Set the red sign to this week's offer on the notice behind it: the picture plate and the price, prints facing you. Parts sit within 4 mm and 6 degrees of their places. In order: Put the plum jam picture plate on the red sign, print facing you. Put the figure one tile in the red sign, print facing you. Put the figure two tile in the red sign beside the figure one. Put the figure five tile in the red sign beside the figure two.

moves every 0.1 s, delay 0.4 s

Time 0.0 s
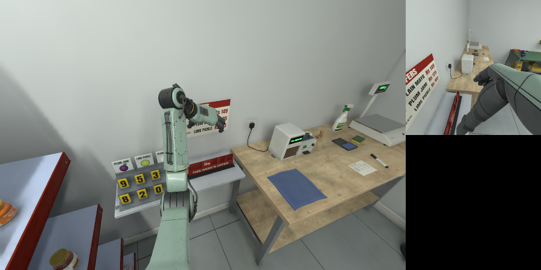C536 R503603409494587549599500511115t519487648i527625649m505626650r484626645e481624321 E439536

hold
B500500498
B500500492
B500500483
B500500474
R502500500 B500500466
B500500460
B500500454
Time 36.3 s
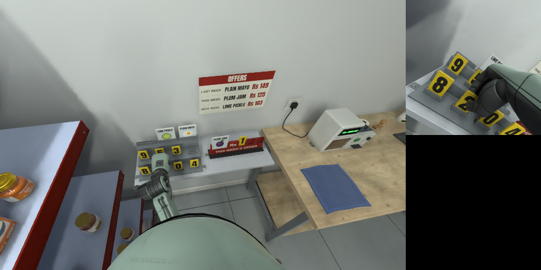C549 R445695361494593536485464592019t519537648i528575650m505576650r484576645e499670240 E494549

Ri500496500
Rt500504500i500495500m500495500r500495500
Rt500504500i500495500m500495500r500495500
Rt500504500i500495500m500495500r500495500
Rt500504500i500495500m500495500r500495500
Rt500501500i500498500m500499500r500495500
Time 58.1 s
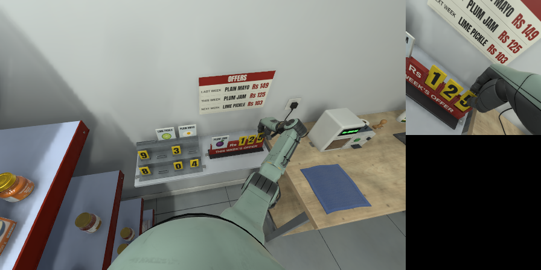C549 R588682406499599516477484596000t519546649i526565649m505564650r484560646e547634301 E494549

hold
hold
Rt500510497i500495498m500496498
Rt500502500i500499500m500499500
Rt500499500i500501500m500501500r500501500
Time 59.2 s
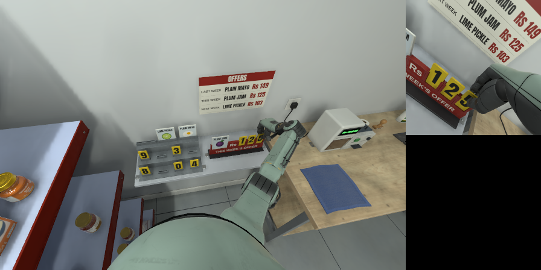C549 R588684406499599516477484596003t519544649i527567650m505565651r484560645e547634301 E494549

Rt500491500i500511500m500511500r500513500
Ri500506500m500506500r500510500
Ri500502500r500508500
hold
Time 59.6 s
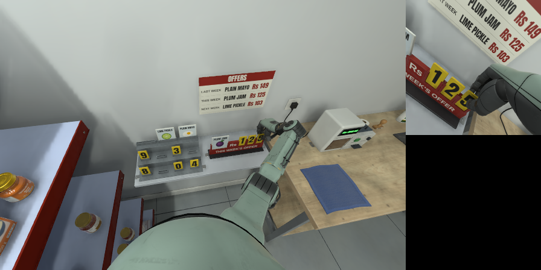C549 R588684406499599516477484596016t519538649i527573650m505573650r484568645e547634301 E494549

hold
R500497500
R500491500
R500482498
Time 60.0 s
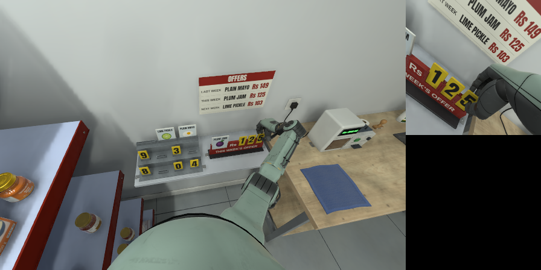C549 R588684406499599516477484596030t519531649i527581650m505581650r484580645e547634301 E494549

R500470494502501501500
R502463488506502503500
R504466478510503504500
R505473471513503504500
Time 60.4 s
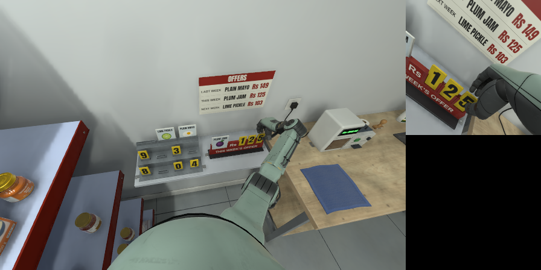C549 R588681406499599516477484596031t519531649i527581650m505581650r484581645e547634301 E494549

R505480468512503504500
R505486469508502504500
R504493477504501503500
R502497487
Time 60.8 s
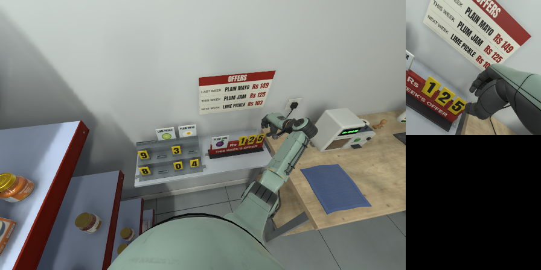C549 R589666399497596528481472594031t519531649i527581650m505581650r484581645e547640295 E494549

R501499495
R500500498500500500500
hold
hold
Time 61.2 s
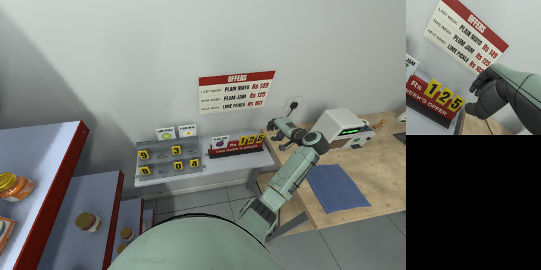C549 R591661389494592538485461591031t519531649i527581650m505581650r484581645e545648284 E494549

hold
hold
hold
hold
